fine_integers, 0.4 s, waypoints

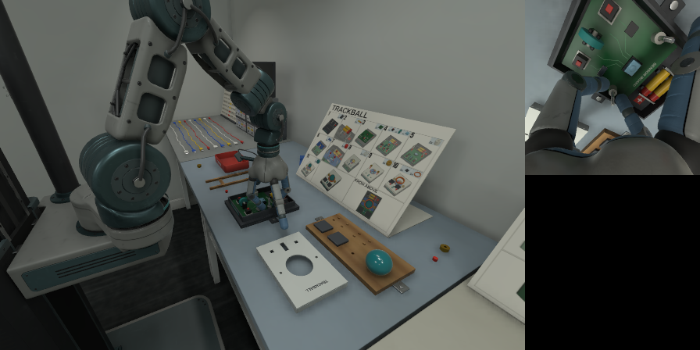R 446 -46 836, 0 0 -100, 99 -14 0, 20, tips 0 -19 157, 122 0 140, 0 20 157, -120 0 142. Base. Camera 185 -572 1224, 37 81 -45, 90 -43 -2
44574,-4585,83566,-23711,-20597,10,1997,0,-1925,15727,12154,0,14045,0,1972,15747,-12023,0,14162,0,0,0

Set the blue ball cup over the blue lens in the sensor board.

44551,-4599,87604,-23714,-20595,5,1922,0,-1950,15731,12379,0,13822,0,1879,15748,-12283,0,13903,-14,0,1
